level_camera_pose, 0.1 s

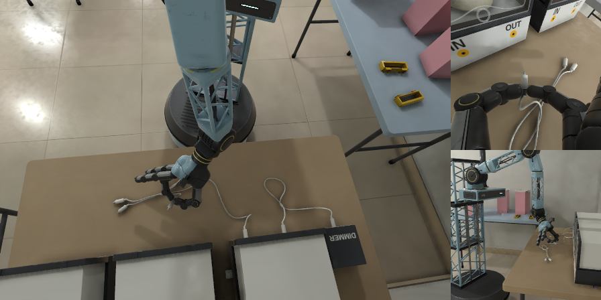R -112 816 150, -49 66 -57, -83 -14 54, 5, tips 0 -17 158, 30 126 156, 0 11 160, -30 124 158. Camera 883, 7 92 38, 100 -7 0
R472704288451566443417486554005t500500500i500500500m500500500r500500500

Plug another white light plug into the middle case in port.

R477704283462567436409486540000t500512493i500501499m500480487r500501500
